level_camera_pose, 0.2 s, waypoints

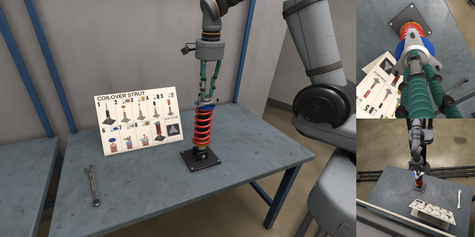R 111 295 684, 0 100 1, 45 1 -89, 28. Base. Camera 646, 0 52 86, 100 0 0
R528574421500600501545501411028 B500500500

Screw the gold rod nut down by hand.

R528574421499600501580501440028 B500499500
